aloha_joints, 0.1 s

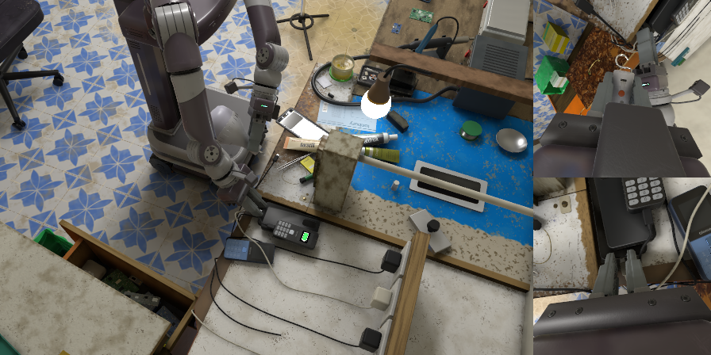R joints 52 49 26 68 67 30 71, 484 -565 753, 59 0 -81, -1 -100 0, 17. L joints -54 81 -10 40 42 35 51, 418 -443 836, 5 -72 -69, 40 -62 67, 28. Torso joints 594. Camera 702 -1070 1771, -19 50 -85, 93 37 1
[-0.936, 1.418, -0.170, 0.693, 0.739, 0.614, 0.883, 0.30, 0.909, 0.853, 0.452, 1.185, 1.165, 0.530, 1.236, 0.18, 0.594]

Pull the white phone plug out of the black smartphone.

[-0.936, 1.417, -0.170, 0.693, 0.740, 0.614, 0.883, 0.20, 0.955, 0.799, 0.597, 1.144, 1.428, 0.605, 0.955, 0.18, 0.594]
